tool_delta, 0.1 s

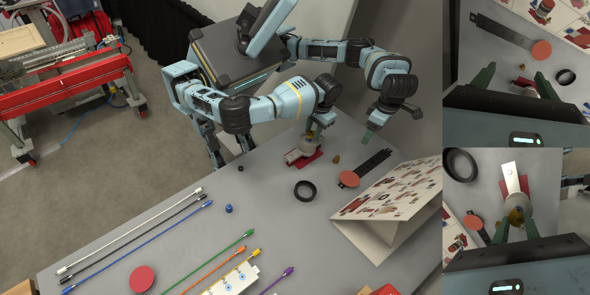R 318 739 684, 0 100 0, -56 0 83, 31. L 507 705 637, 1 100 0, -71 1 -70, 82. Base. Camera 884, -3 77 64, 100 4 0

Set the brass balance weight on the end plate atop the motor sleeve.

R500500508500500500469 L500500500 B500500500
